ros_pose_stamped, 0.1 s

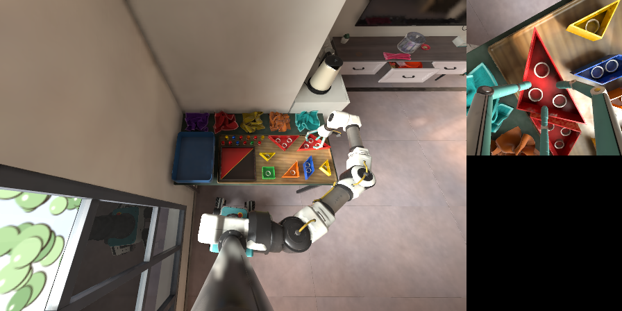R 633 -509 809, 0 0 -100, -65 76 0, 61, tips 0 -38 199, 31 17 199, -31 19 199. Base. Camera 78 -5 1831, 36 5 -93, 11 -99 -1
pose: {position: {x: 0.6331, y: -0.5087, z: 0.8089}, orientation: {x: -0.349, y: 0.937, z: -0.001, w: 0.001}}
gripper: {position: 0.0606}
thumb: {thumb_x: 0.0000, thumb_y: -0.0380, thumb_z: 0.1990}
index: {index_x: 0.0312, index_y: 0.0170, index_z: 0.1988}
middle: {middle_x: -0.0315, middle_y: 0.0189, middle_z: 0.1990}
base: {forward: 0.0000, left: 0.0000, turn_left: 0.000}

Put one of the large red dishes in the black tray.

pose: {position: {x: 0.6205, y: -0.4562, z: 0.8194}, orientation: {x: -0.487, y: 0.874, z: 0.000, w: 0.000}}
gripper: {position: 0.1057}
thumb: {thumb_x: 0.0000, thumb_y: -0.0545, thumb_z: 0.2000}
index: {index_x: 0.0572, index_y: 0.0335, index_z: 0.1998}
middle: {middle_x: -0.0520, middle_y: 0.0273, middle_z: 0.2000}
base: {forward: 0.0001, left: 0.0002, turn_left: 0.000}
